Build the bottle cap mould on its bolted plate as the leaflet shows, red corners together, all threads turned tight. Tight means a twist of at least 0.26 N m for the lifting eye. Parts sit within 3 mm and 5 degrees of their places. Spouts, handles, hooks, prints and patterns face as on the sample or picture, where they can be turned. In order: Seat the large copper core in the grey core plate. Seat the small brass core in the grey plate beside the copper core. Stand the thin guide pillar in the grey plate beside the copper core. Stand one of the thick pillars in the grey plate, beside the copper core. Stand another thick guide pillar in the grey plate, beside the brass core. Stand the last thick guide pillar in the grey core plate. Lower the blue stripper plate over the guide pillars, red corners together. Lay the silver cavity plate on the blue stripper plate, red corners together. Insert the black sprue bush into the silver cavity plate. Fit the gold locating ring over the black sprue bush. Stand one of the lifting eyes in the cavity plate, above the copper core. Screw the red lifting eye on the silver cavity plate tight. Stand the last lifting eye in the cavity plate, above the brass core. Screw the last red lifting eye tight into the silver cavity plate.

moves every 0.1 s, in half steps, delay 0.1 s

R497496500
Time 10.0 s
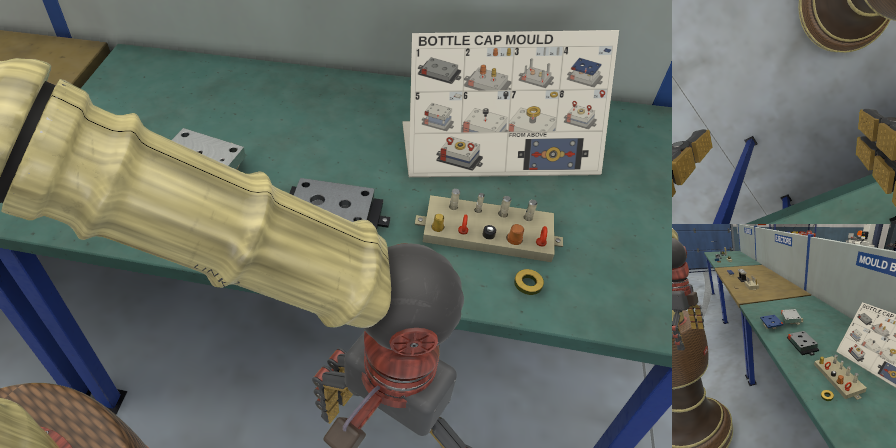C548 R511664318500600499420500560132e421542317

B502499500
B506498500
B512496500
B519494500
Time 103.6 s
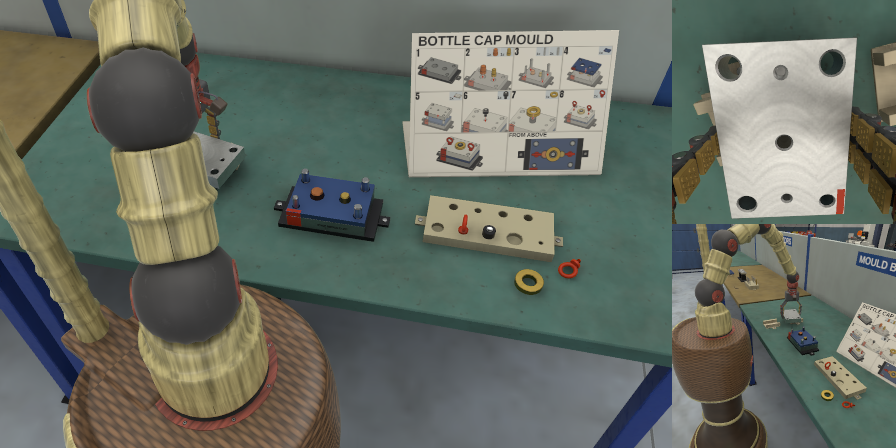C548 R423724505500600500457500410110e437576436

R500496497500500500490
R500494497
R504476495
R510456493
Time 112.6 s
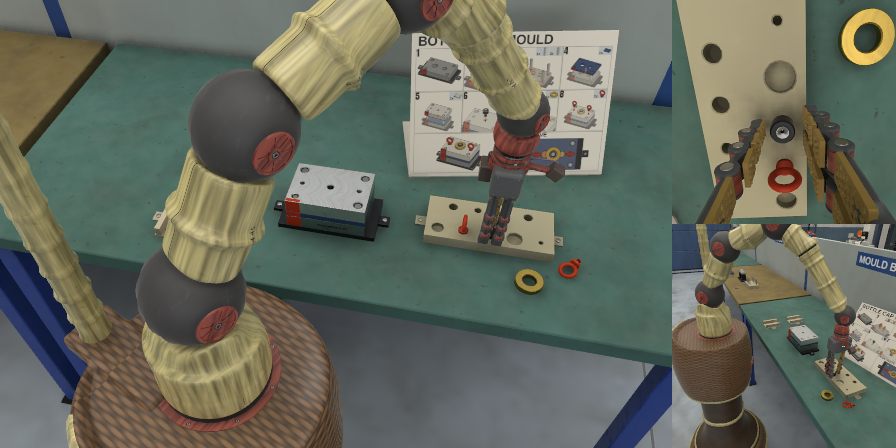C548 R572721448500600500477500403038e515575405

hold
R499496498
R499496498500500500462
hold
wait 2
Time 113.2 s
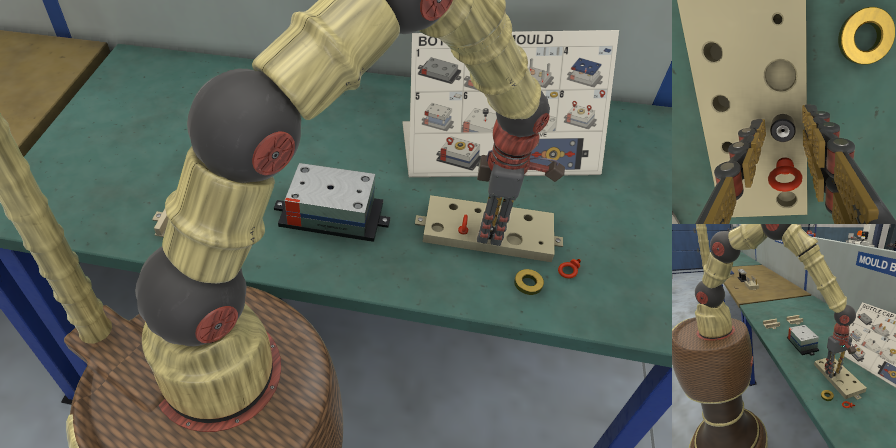C548 R572721448500600500477500403035e515574405

hold
hold
hold
hold
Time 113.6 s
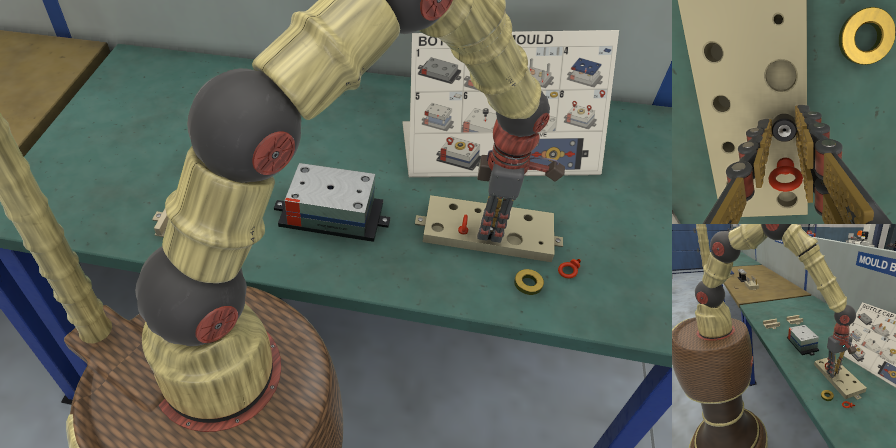C548 R572721448500600500477500403023e515574405

hold
hold
R499492498
R499474498
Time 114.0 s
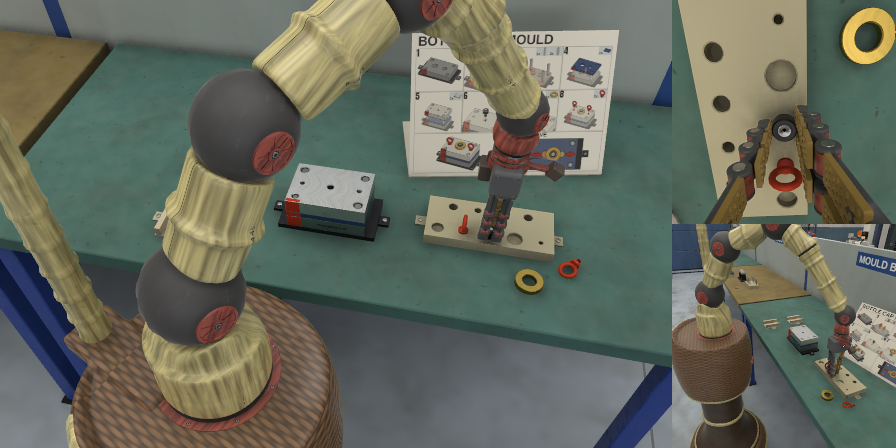C548 R572721448500600500478500403023e515574405

R497448500
R493424500
R484414502
R463418507
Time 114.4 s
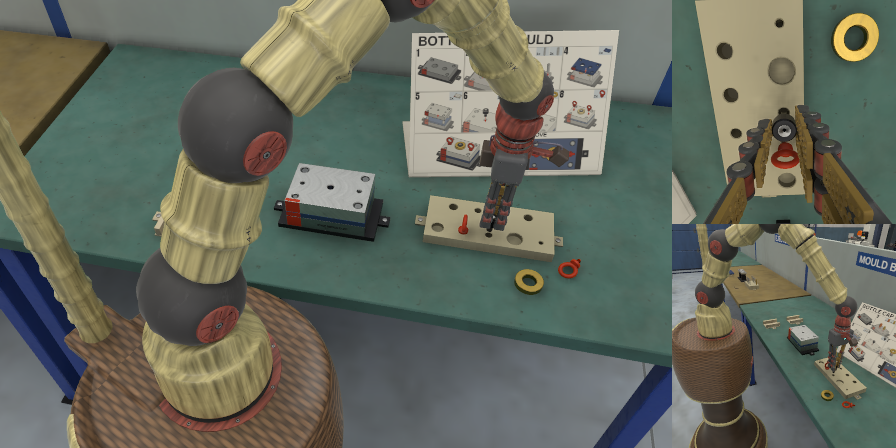C548 R572713448500600500477500403023e511569403

R442428516
R417448522
R399468525
R387484526
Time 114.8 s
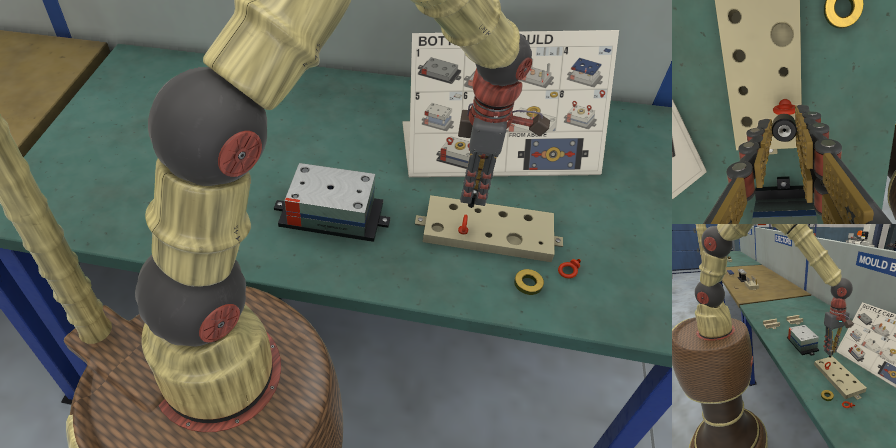C548 R558698452500600500477500403023e500560399

R386488527
R387488529
R386490527
R387490526
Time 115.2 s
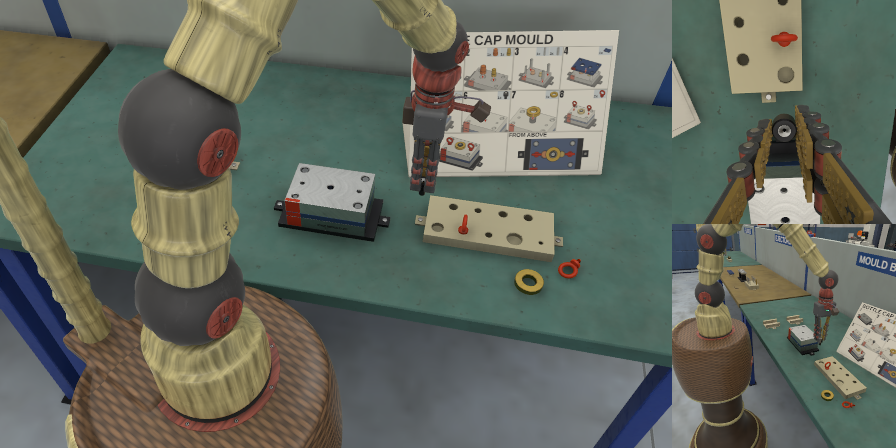C548 R535696458501600500477500403023e488555399

R387490526
R389488528
R389490528
R393498527
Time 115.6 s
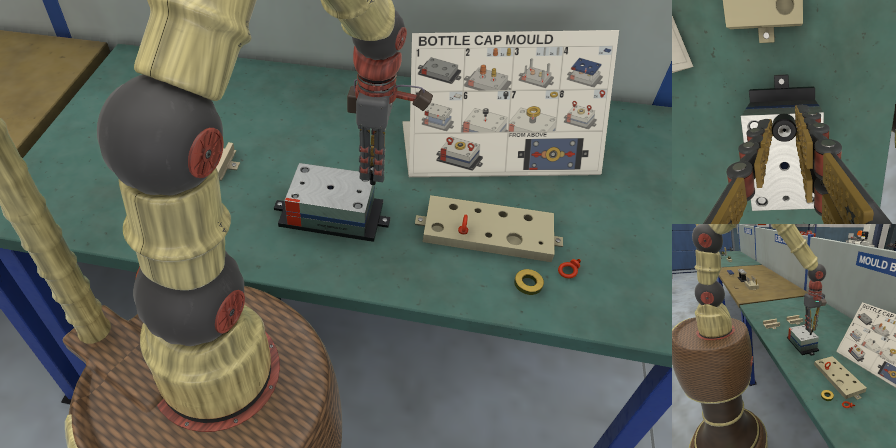C548 R512694464501600500477500403023e477552399

R402508523
R434522514
R465532506
R488526501501500502500
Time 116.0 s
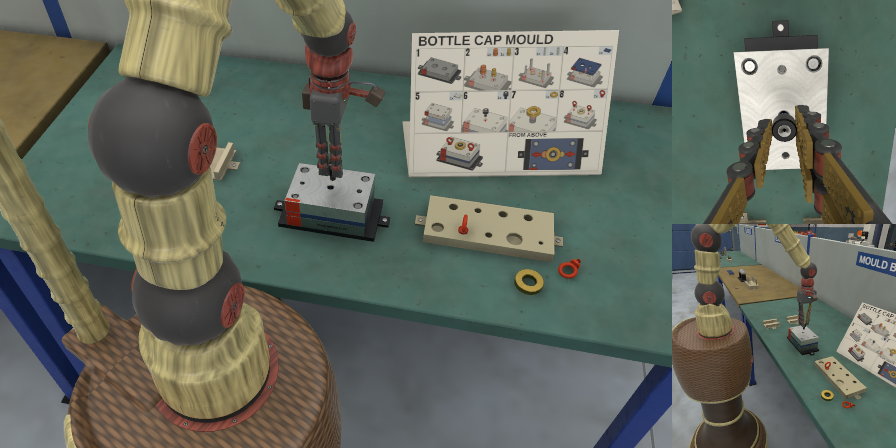C548 R495697469501600500478500403023e469551401

hold
hold
hold
hold
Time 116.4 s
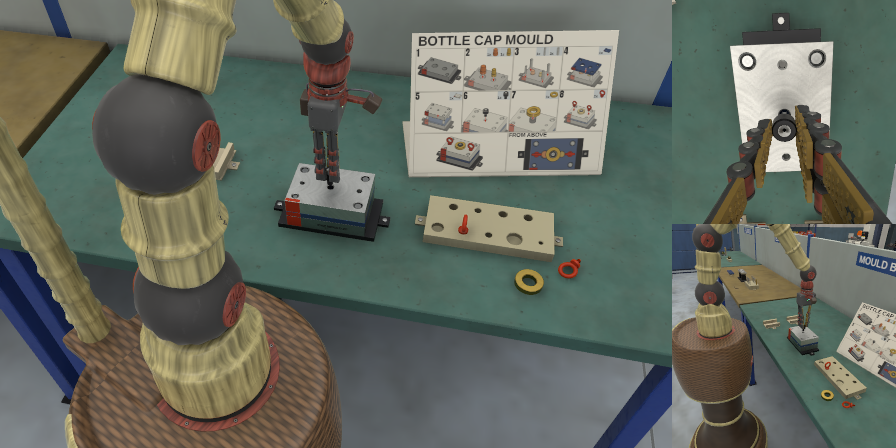C548 R494700469500600500478500403023e470553403

hold
R503498498
hold
hold
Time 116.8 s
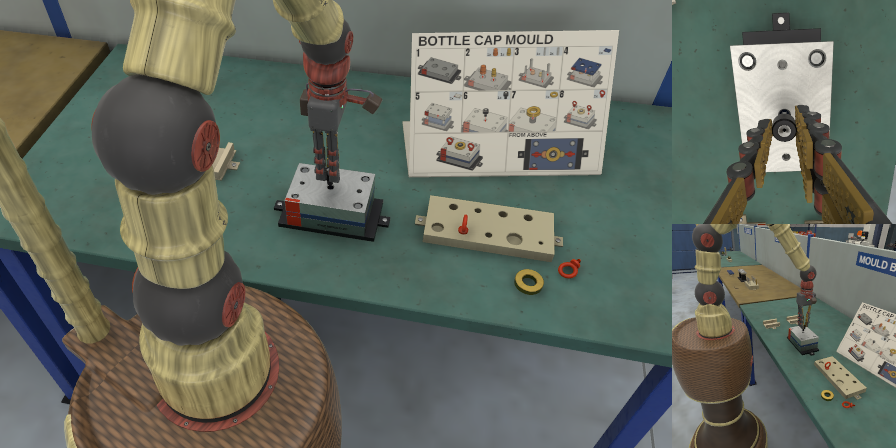C548 R495700469500600500478500403023e470553403

hold
R499502496
R501510494
R501514494
R500514497
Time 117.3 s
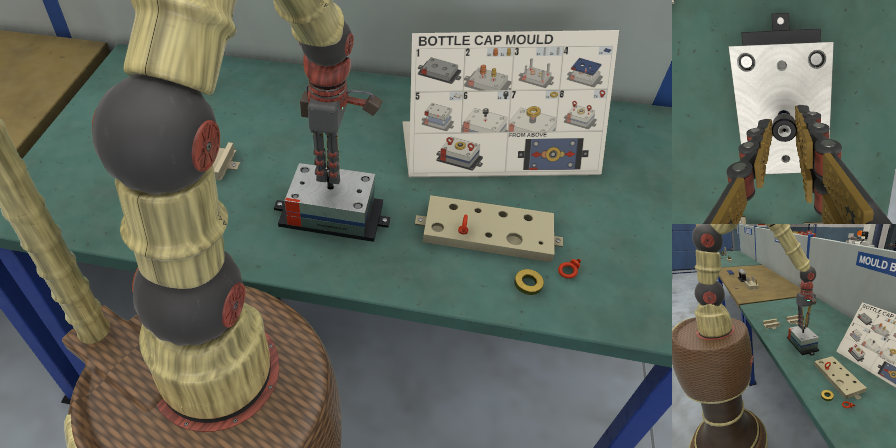C548 R495701469500600500478500403023e470553404

R500518497500500500500
R499524496
R498526494
R498528494
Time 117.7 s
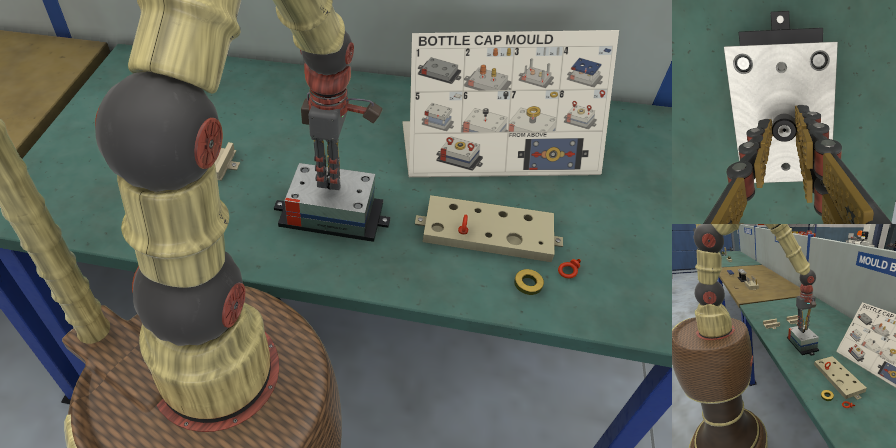C548 R495704469500600500478500403023e471555406

R498528494
R498536494
R498538494
R498536494
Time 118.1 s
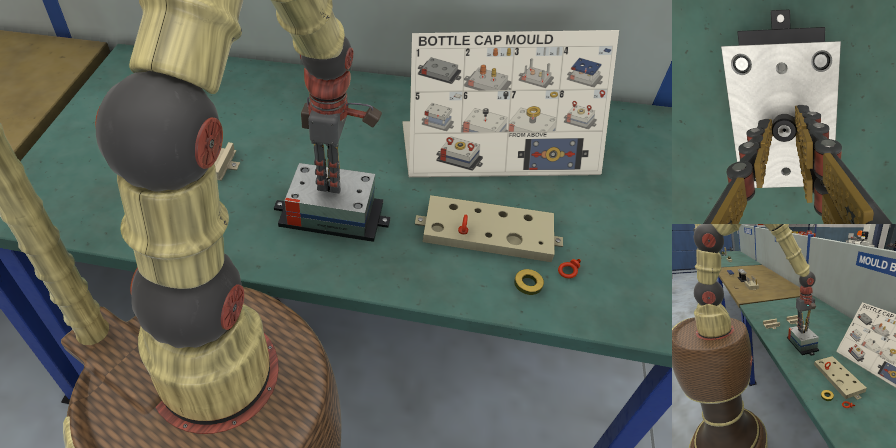C548 R495707469500600501478501403023e472556408

R498522494
R499510496
R499506496
hold
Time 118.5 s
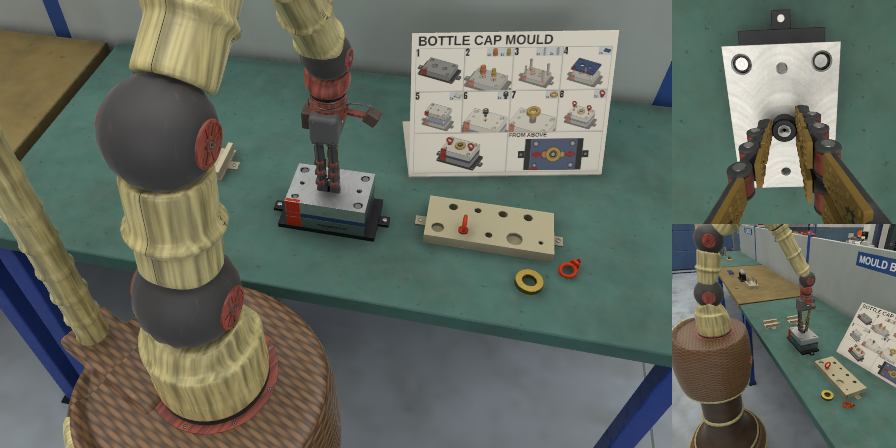C548 R495707469500600501478501403023e471556408

hold
R499506496500500500540
R499504496500500500540
R499504496498500501540
R499502496498500501540
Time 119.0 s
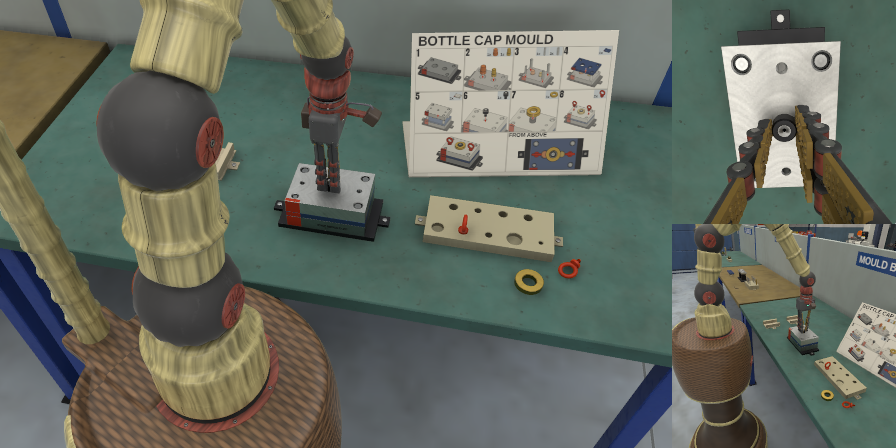C548 R495707469500600500478500403023e471556408

R499502496500500500540
R500498497500500500540
R500492497500500500540
hold
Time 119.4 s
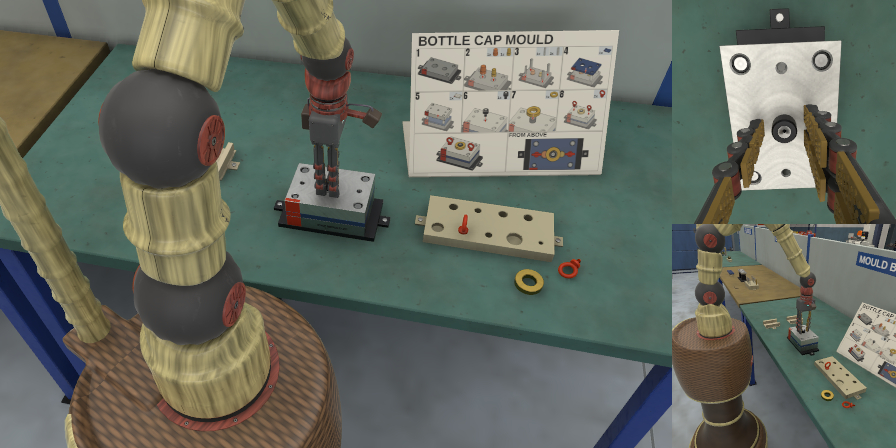C548 R495708469500600499478500403040e471556408

R500494497
R502490496
R504472495
R511454492500502500500
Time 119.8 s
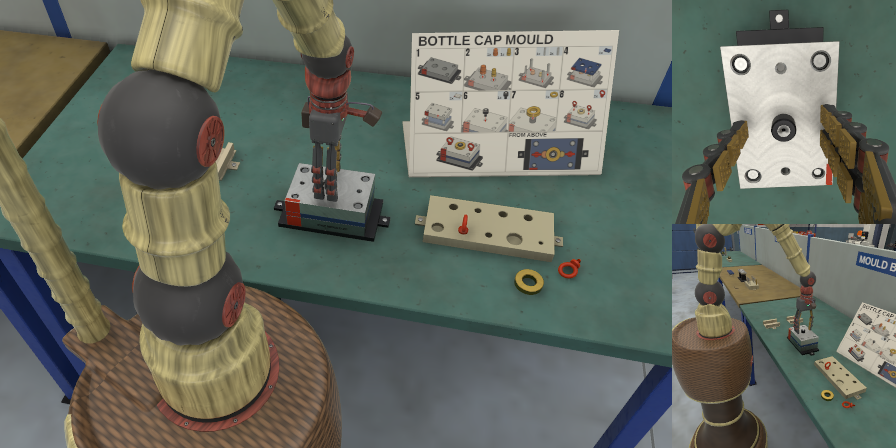C548 R495706469500600499478499403072e471556407

R541458477500510500500
R573478461500518500500
R596500448500522500500
R603510448500522500500
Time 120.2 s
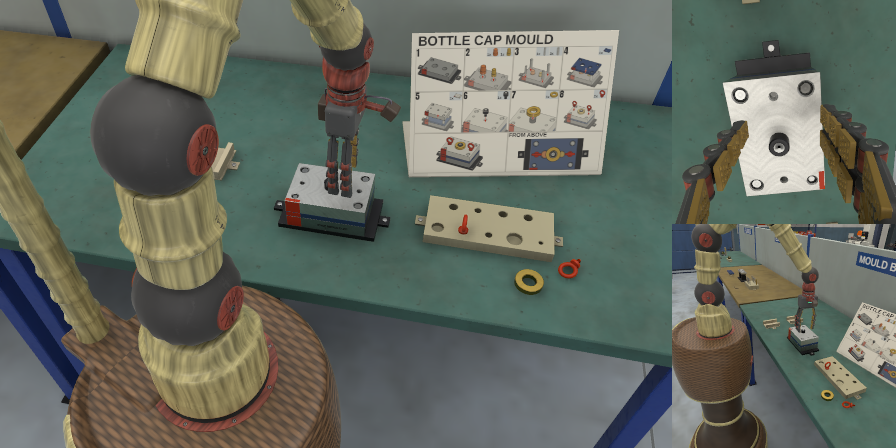C548 R502700465500600500471500404072e473553402

R603514448500524500500
R601516448499524498500
R601516448500524497500
R601514448500522497500
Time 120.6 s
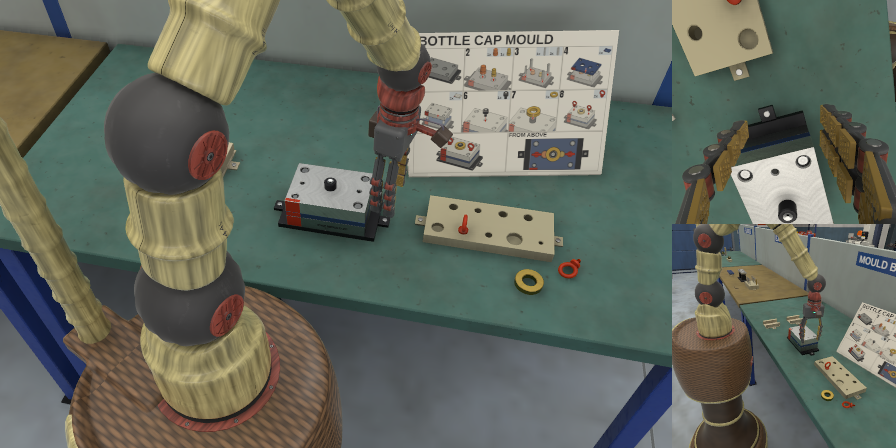C548 R526703453499600500454499411072e483555399

R603514448499524498500
R603516448499524498500
R603516448498524497500
R602516447499522496500
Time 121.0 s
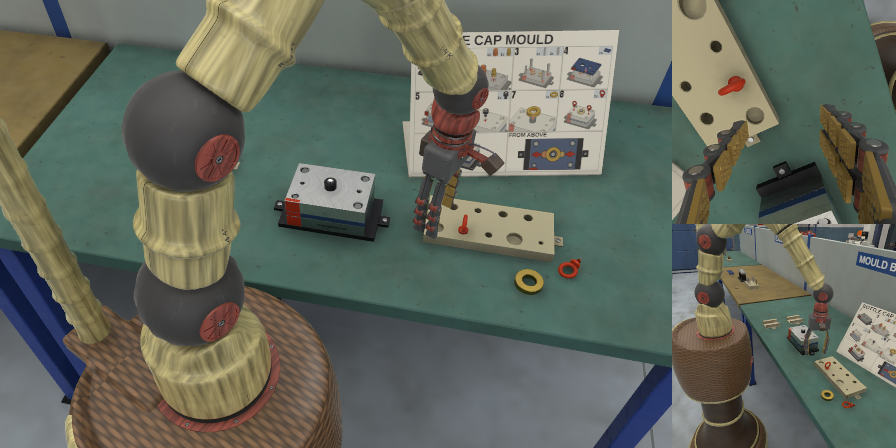C548 R546707443499600500440499420072e494558397

R602514447500522497500
R603514448500524497500
R602514449499524498500
R600518450499524498500
